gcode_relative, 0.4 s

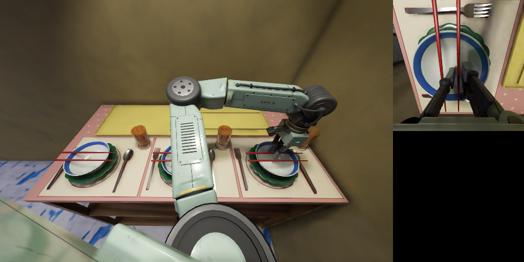R 630 -176 79, 0 0 -100, 94 34 0, 14. Base. Head 20 47. Camera 231 27 534, 64 23 -73, 34 -94 0

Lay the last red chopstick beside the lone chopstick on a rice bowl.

G91 G1 X0.9 Y0.3 Z12.9 A0.0 B0.0 C0.0 S14.0
